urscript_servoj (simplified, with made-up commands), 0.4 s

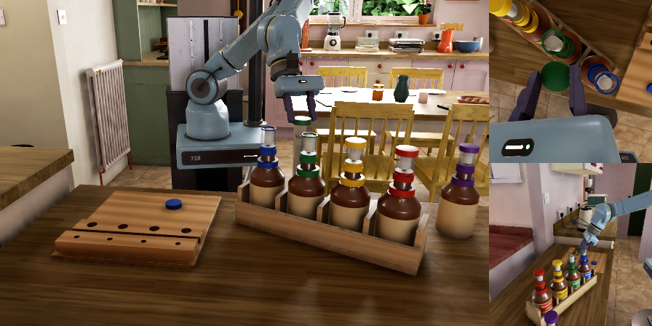R joints -66 46 -76 106 62 50 116, 614 157 253, 56 7 -83, 14 -99 2, 39. Torso joints 469. Base. Camera 1453 -63 464, -93 13 -35, 13 99 1
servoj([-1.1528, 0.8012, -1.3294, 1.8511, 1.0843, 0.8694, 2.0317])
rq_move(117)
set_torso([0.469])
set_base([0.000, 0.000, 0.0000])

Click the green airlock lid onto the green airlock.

servoj([-1.1422, 0.8083, -1.3237, 1.8367, 1.0845, 0.8748, 2.0361])
rq_move(148)
set_base([0.000, 0.000, -0.0001])
